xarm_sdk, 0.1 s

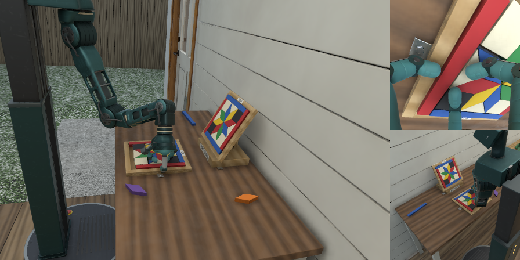R 369 -280 843, -1 25 -97, 5 97 25, 35, tips 0 -29 135, 21 12 135, -21 12 135. Base. Camera 170 -1185 1431, 31 85 -42, 95 -30 9
arm.set_servo_cartesian([369.3, -279.6, 842.6, 165.5, -1.4, 177.5])
arm.set_gripper_position(203)
arm.move_thumb(0.0, -29.2, 135.4)
arm.move_index(21.0, 12.1, 134.9)
arm.move_middle(-21.1, 12.2, 135.2)
base.move(0.0, 0.0, 0.0)

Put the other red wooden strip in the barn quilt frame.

arm.set_servo_cartesian([369.5, -280.6, 845.5, 165.4, -1.5, 177.5])
arm.set_gripper_position(221)
arm.move_thumb(0.0, -33.2, 136.4)
arm.move_index(21.6, 12.1, 134.8)
arm.move_middle(-21.6, 12.2, 135.1)
